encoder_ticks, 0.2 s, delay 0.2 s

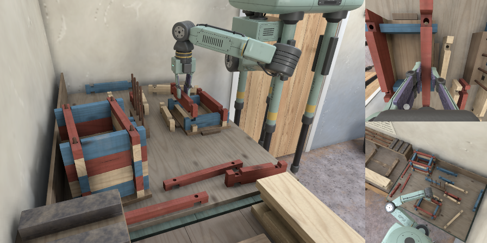R joints -85 102 68 131 -114 -98 -140, 541 93 944, 1 0 -100, 100 -1 1, 19. Torso joints 616. Base. Camera 901 1016 1340, -32 -82 -47, -93 36 1
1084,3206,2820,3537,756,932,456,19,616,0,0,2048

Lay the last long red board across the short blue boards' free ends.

1084,3207,2819,3537,755,931,456,10,616,-5,0,2047
